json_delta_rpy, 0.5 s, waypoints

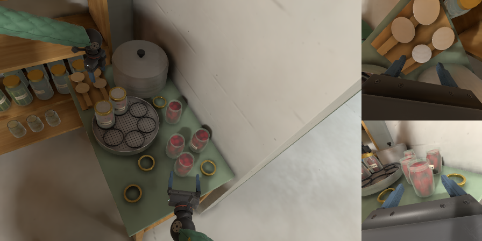R 724 -126 901, 82 55 -17, 56 -83 0, 96. L 850 516 910, 0 0 -100, 95 30 0, 79. Base. Camera 374 -191 1811, 51 22 -83, 61 -78 16

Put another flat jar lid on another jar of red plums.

{"right": {"position": {"x": 55.9, "y": 37.6, "z": -19.2}, "rotation": {"roll": -0.3, "pitch": 0.5, "yaw": 0.1}}, "left": {"position": {"x": 1.0, "y": -1.9, "z": -47.6}}, "base": {"forward": -0.1, "left": -0.1, "turn_left": 0.0}}
